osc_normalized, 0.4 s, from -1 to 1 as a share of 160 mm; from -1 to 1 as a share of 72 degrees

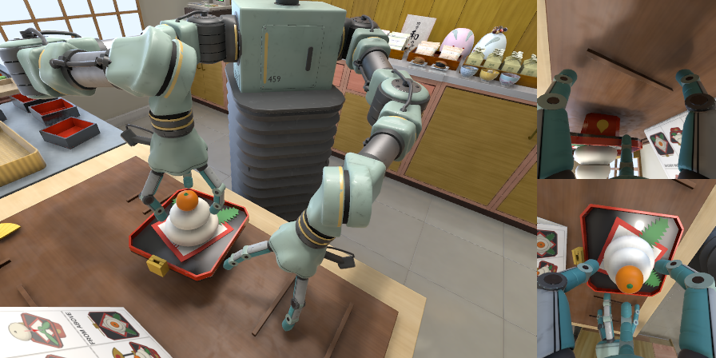R 449 -286 166, 0 0 -100, -51 86 0, 87, tips 0 -52 147, 45 26 146, -45 25 147. L 568 -151 57, -11 -35 -93, 97 17 -18, 142, tips 0 82 147, 71 -41 147, -71 -41 146. Base. Camera 825 -236 515, -75 20 -63, 22 97 5

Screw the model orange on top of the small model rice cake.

[-0.039, -0.013, -0.049, 0.000, 0.000, 0.000, -0.23, 0.000, 0.000, 0.000, 0.000, 0.000, 0.000, 0.000, 0.000, 0.000, 0.000, 0.000, 0.000, 0.000, 0.000, 0.000, -1.00, 0.000, 0.000, 0.000, 0.000, 0.000, 0.000, 0.000, 0.000, 0.000, 0.000, 0.000, 0.000]
